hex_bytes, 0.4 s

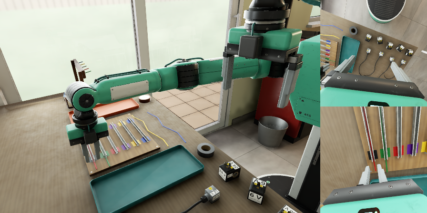R -238 430 499, -5 100 -4, 87 6 48, 22. L 180 173 380, 0 100 0, 62 0 -78, 110. Camera 476, -2 46 89, 100 5 0

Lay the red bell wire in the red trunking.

7FD8168058008007FFCBB8008028008008007FF000
